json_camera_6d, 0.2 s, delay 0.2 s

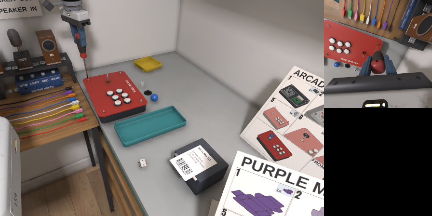R -326 -265 804, -6 77 64, -81 -42 42, 31. Base. Camera 554, 6 -77 -63
{"arm": {"position": [-0.326, -0.265, 0.804], "rotation": [-0.588, 0.491, -0.642, -0.806, -0.416, 0.421], "gripper": 0.031}, "base": [0.000, 0.000, 0.000]}

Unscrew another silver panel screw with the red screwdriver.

{"arm": {"position": [-0.327, -0.265, 0.804], "rotation": [-0.999, -0.042, -0.034, 0.001, -0.641, 0.768], "gripper": 0.022}, "base": [0.000, 0.000, 0.000]}
